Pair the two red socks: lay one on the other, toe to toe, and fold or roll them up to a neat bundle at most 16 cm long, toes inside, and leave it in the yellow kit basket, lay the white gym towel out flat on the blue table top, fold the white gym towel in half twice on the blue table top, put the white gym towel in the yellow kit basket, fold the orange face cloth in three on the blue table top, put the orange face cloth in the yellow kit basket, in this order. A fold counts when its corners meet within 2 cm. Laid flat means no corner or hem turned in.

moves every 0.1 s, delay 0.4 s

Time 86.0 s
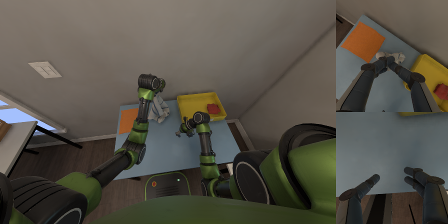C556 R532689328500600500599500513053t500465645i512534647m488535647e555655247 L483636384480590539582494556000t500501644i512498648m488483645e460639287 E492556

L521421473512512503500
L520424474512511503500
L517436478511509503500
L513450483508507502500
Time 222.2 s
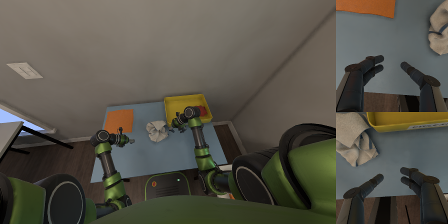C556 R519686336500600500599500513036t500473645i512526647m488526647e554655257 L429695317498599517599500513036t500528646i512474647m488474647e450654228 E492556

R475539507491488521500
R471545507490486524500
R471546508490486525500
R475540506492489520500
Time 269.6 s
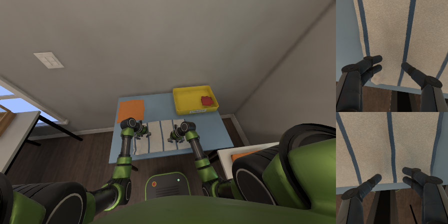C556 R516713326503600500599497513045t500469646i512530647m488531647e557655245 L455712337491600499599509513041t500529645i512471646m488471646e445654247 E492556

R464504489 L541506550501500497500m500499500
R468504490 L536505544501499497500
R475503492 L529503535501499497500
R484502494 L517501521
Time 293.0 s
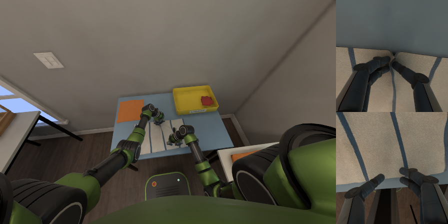C556 R512716321503600500599497514032t500475645i512524647m488524646e558654242 L483722372499600500599501513002t500508645i512489646m488489647e453640288 E492556

hold
hold
hold
R500508499
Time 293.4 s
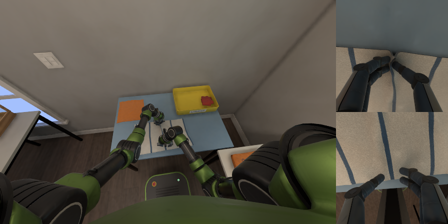C556 R497716319502600500599498514032t500475645i512524647m488524646e558655248 L484722372499600500599501513002t500508645i512489646m488489647e454640288 E492556

R499516499
R498522499500501500500
R497521499
R498515499
hold
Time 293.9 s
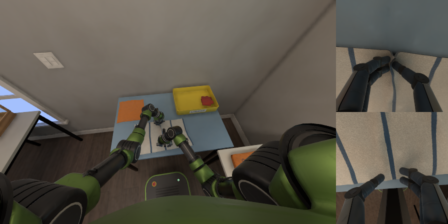C556 R496716319501600500599499514032t500475645i512524647m488524646e557655248 L483722372499600500599501513002t500508645i512489646m488489647e453640288 E492556

Rt500499501i500499500
hold
Rt500503499i500496499m500497499
Rt500507498i500493498m500493498
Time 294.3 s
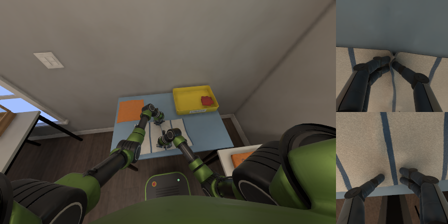C556 R495723319501600500599499513032t500476645i512525647m488525646e557655249 L483722372499600500599501513002t500508645i512489646m488489647e453640288 E492556

Rt500511497i500490498m500490498
Rt500510497i500491498
R500502499t500508498i500492499m500493499
Rt500506499i500493499m500493499
Rt500505499i500494499
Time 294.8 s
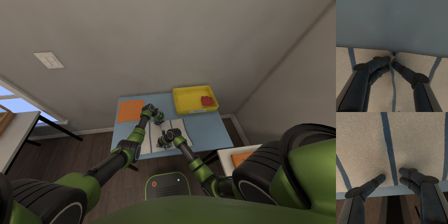C556 R495723319501600500599499513026t500479644i512522645m488522645e557655249 L483722372499600500599501513002t500508645i512489646m488489647e453640288 E492556

Rt500504499i500495499m500494499
Rt500504499i500495499m500495499
hold
Rt500504500i500496500
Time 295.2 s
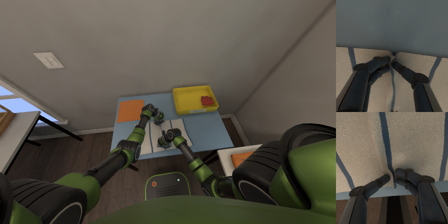C556 R495723319501600500599499513009t500488642i512514644m488514644e557655249 L483722372499600500599501513002t500508645i512489646m488489647e453640288 E492556

Rm500496500
R500500499t500504499i500496499
Rt500505498i500495498m500495499
R500500499i500494498m500494498
hold
R500499499i500495499
hold
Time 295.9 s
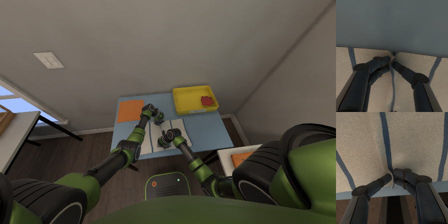C556 R495723319501600500599499513003t500491642i512511644m488511645e557655249 L483722372499600500599501513002t500508645i512489646m488489647e453640288 E492556

Rt500506498
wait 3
Ri500494498
hold
Rm500494498
hold
hold
R503485504500499500500 L500488503500499500500
R506470509 L501473507500497500500
R508454515500498501500 L501456512500495499500
R510447517500498501500 L501447514500494499500
R512443520500497501500t500507497 L501443516500494499500
R513444523500497500500 L501444518500494499500
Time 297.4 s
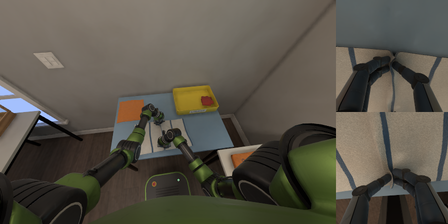C556 R495722319501600500599499513002t500491643i512510645m488511645e557655249 L483722372499600500599501513002t500508645i512489646m488489647e453640288 E492556

R516447529503496500500 L501447521500491500500
R518452533507494500500 L500452524500487500500
R522457538511493500500 L500456527500484500500
R523461541513492499500 L501460528500482500500i500509497
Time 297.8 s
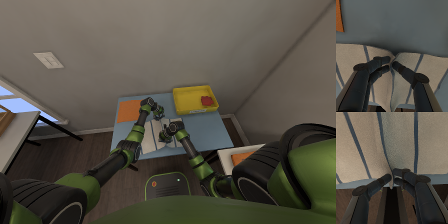C556 R498705325500600500599500516002t500491643i512510645m488511645e555655251 L484706376500600500598500519002t500508645i512489646m488489647e453640288 E492556

R525463543513492499500 L501462529500482500500
R525464544513492499500 L501464529500482500500
R525465544513492500500 L500464529500482500500
R524465543513492500500 L500464529501482500500
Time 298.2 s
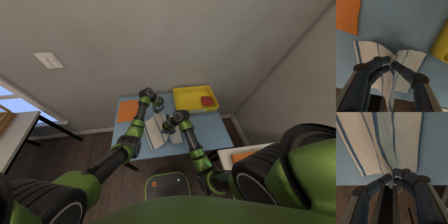C556 R505688336499600507598500522002t500491643i512510645m488511645e552655258 L484689384500600500595500532001t500508645i512489646m488489647e454636293 E492556

R524465543513492500500 L500464529501482500500
R524466543513493499500 L501465529501483500500
R523469539512493499500m500494498 L500468526500484500500
R519474532510494499500 L500473521500487500500
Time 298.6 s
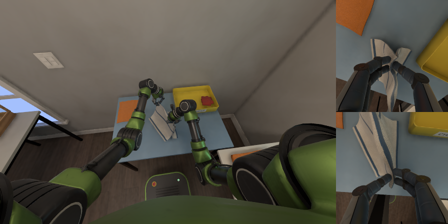C556 R513676352498597522595495531002t500491643i512510645m488511645e551653267 L484676395500600499585500552001t500508645i512490646m488489647e456630301 E492556

R512483520507496500500 L500482513500491500500
R505491509
hold
L499498498501500500500
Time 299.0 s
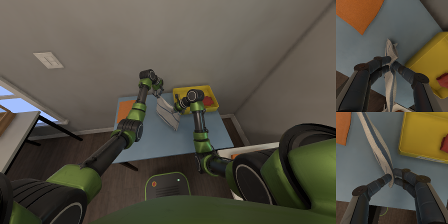C556 R522663369495592538591489539002t500491643i512510645m488511645e551650280 L485663406500600500571500570001t500508645i512490646m488489647e458619310 E492556

hold
hold
hold
hold
